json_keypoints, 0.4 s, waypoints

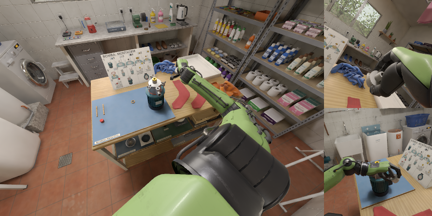R 574 -556 272, 49 -34 -80, 63 -49 60, 33, tips 15 22 125, 24 70 125, 7 70 125, -10 43 56. Base. Head -38 52. Camera 109 -47 712, 49 -38 -79, -62 -79 0
{"arm": {"points": [514.8, -515.1, 367.9, 557.1, -543.5, 256.0, 590.9, -569.4, 288.0], "thumb": [15.1, 21.7, 124.6], "index": [24.2, 69.9, 125.4], "middle": [6.5, 70.0, 125.2], "ring": [-10.1, 43.1, 56.0]}, "base": [0.0, 0.0, 0.000], "head": [-0.666, 0.906]}

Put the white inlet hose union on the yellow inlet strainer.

{"arm": {"points": [585.6, -417.8, 415.2, 597.0, -426.2, 294.5, 624.2, -451.7, 305.1], "thumb": [15.9, 33.7, 122.5], "index": [23.6, 64.6, 124.3], "middle": [6.4, 64.3, 123.4], "ring": [-10.1, 42.7, 56.0]}, "base": [-0.1, 0.0, 0.000]}
